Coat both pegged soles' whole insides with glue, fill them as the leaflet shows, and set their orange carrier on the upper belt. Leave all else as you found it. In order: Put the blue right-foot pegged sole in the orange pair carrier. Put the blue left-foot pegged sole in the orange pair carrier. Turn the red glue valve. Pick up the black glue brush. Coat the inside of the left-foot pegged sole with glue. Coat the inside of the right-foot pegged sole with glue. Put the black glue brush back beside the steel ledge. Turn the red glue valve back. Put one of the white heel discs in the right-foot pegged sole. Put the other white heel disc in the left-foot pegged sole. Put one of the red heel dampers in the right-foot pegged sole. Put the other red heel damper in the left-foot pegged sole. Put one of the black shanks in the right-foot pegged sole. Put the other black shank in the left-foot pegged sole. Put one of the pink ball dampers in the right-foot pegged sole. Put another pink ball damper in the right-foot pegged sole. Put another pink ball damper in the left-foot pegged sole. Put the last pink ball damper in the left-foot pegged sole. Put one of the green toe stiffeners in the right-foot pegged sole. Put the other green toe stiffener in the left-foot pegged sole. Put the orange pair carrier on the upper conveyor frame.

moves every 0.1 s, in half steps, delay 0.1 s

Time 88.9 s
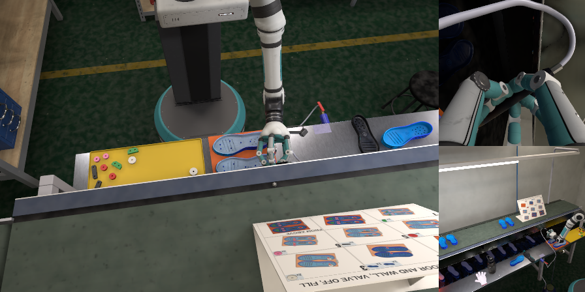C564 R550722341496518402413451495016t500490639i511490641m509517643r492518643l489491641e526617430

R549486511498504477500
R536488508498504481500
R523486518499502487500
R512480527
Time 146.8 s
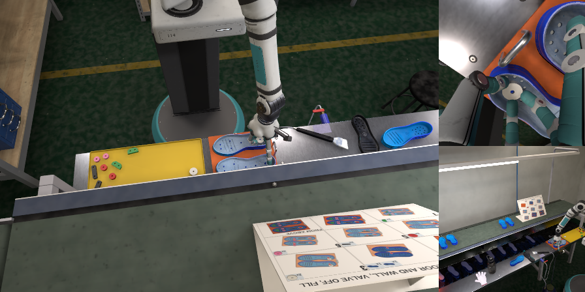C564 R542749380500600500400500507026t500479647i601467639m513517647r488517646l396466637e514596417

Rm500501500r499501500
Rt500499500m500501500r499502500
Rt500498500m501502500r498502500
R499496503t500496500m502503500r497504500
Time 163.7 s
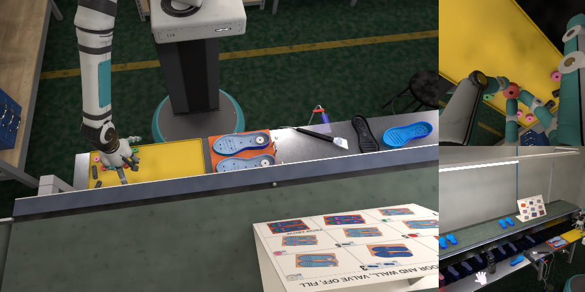C564 R424738351500600500400500508021t500481646i604466637m511515646r489515646l400468639e447592408

R629498535
R630498537
R629498535
R628498533
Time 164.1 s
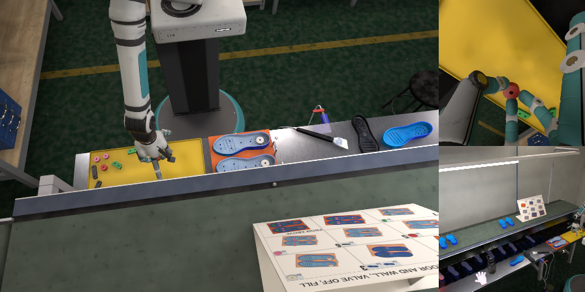C564 R449738358499600500400499508021t500481646i604466637m511515646r489515646l402468640e458588409

R628498533
R627498536
R627500536
R626498534
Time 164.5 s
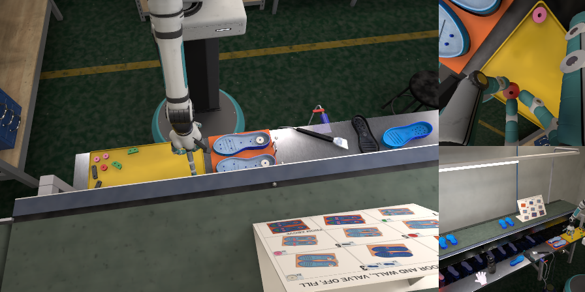C564 R480738366499600500400499508021t500481646i604466637m511515646r489515646l402468640e478584412

R628498533
R628498533
R626500534
R626500534
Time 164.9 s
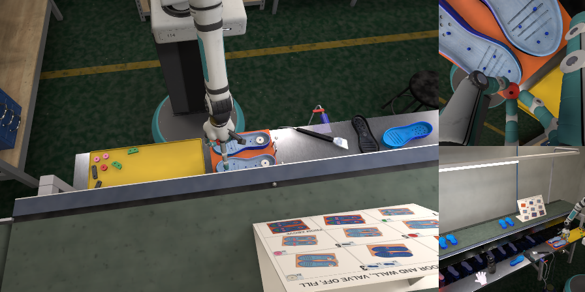C564 R505738372499600500400499508021t500481646i605466637m511515646r489515646l402468640e490584415

R628502533
R623504531
R596514525
R564522518
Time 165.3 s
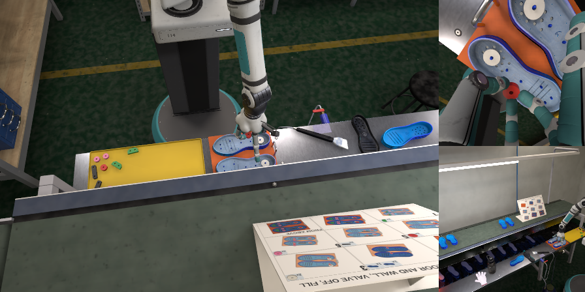C564 R535739380499600500400499507021t500481646i605466637m511515646r489515646l402468640e509587421

R530518509
hold
hold
hold
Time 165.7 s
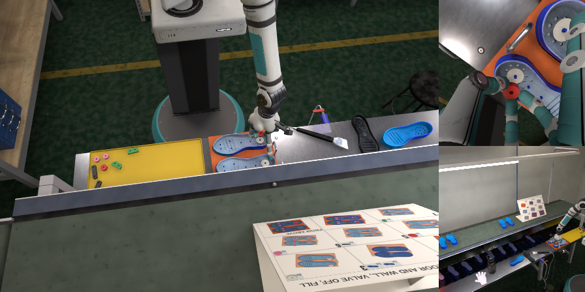C564 R541742382500600500400500508021t500481646i605466637m511515646r489515646l402468640e512590421

hold
hold
hold
R496498500
hold
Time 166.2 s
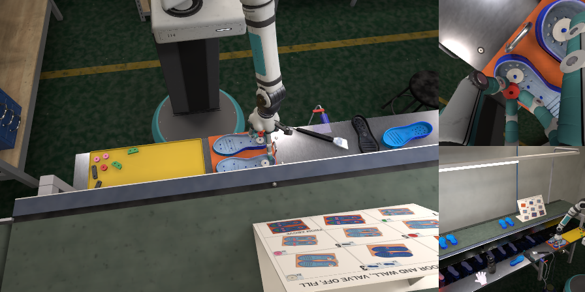C564 R541742382500600500400500507021t500481646i605466637m511515646r489515646l402468640e511590420

hold
hold
R501508493
R504518485
R503520488
